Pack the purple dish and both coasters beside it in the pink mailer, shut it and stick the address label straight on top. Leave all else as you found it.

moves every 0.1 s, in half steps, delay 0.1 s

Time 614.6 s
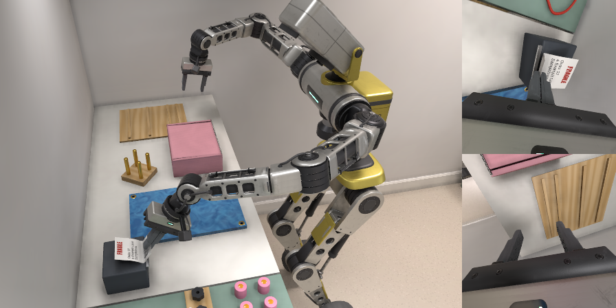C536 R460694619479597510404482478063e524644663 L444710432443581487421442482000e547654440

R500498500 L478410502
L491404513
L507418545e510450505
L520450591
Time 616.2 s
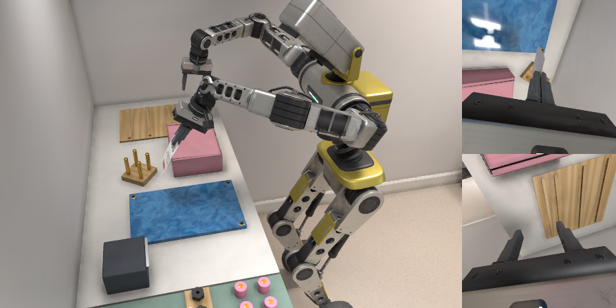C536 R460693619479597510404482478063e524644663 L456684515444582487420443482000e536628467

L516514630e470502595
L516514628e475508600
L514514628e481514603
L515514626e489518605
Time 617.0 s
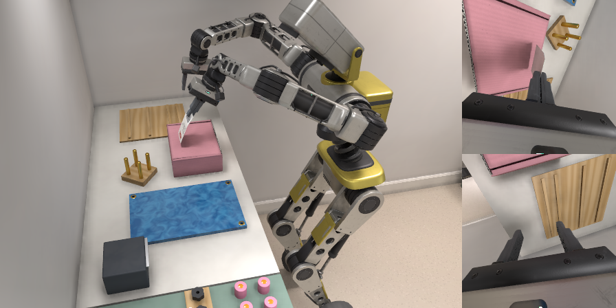C536 R460693620479597510404481478063e524644663 L462689564444582487420443482000e527632508

hold
hold
hold
L500522500
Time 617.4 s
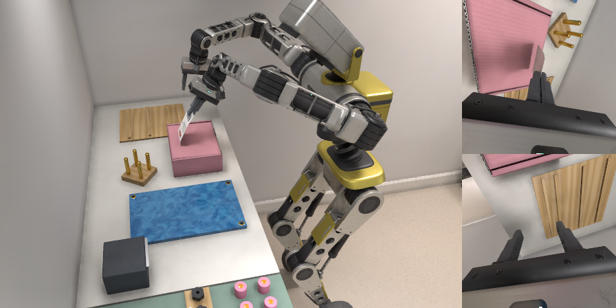C536 R460693619479597510404481478063e524644663 L462690565444582487420443482000e527633510

L504544502500502498500
L518552504503502490500
L529546507504500482500
L531544507505500476500e494518501
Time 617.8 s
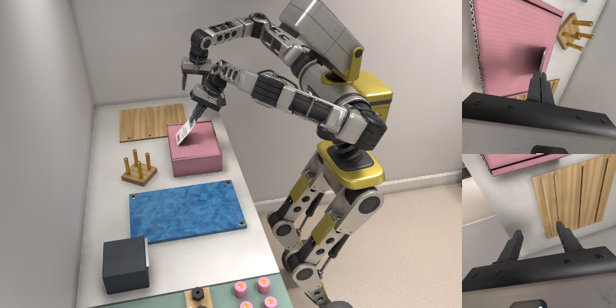C536 R460693619479597510404481478063e524644663 L465698565448585489417447482000e526636509

L529544507505500474500
L522540504505500476500
L512536503504500480500
L504522500503500488500
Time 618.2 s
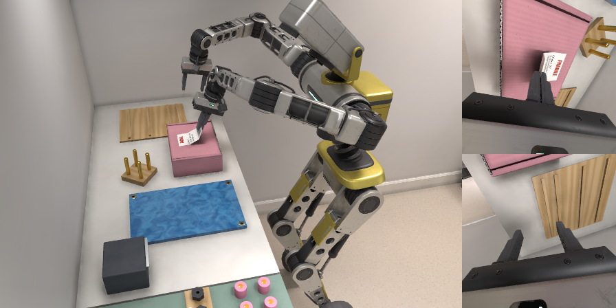C536 R460693619479597510404481478063e524644663 L470707567463593492409462481000e525641509

hold
L500500500
hold
L500500500500500500514
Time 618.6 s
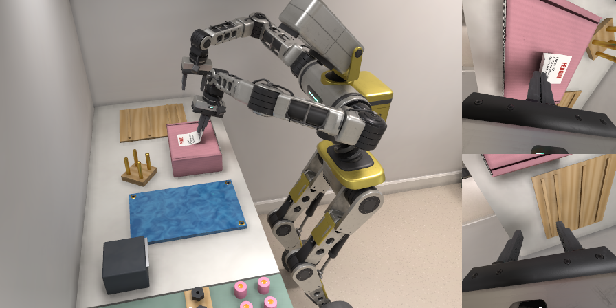C536 R460693619479597510404481478063e524644663 L470709567467594493408466480000e524644509

hold
hold
hold
L502502500500500498500
L516510504503500486500
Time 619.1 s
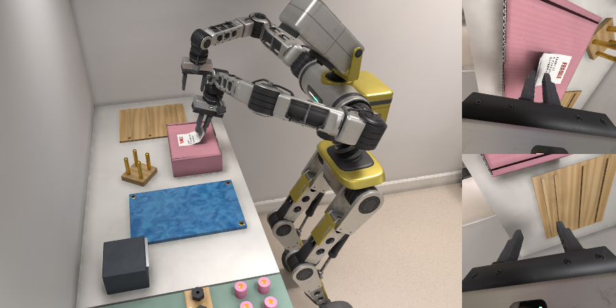C536 R460693619479597510404481478063e524644663 L470709567467594493408466480014e524644509

L531520507507500471500
L545524511508500463500
L549520513508500465500
L515500506509502493500
